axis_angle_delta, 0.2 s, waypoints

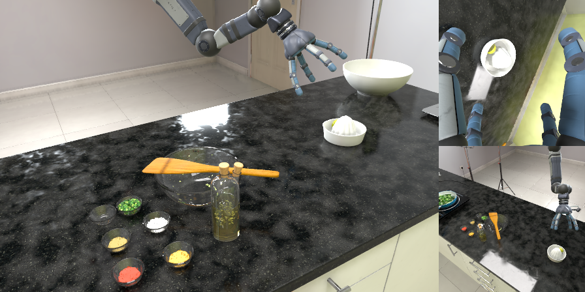R 513 337 182, 58 38 -72, 81 -36 47, 150, tips 0 -86 147, 86 0 147, 0 86 146, -86 0 146. Base. Camera 1276 -421 512, -77 41 -48, 48 87 -3

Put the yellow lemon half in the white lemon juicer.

done
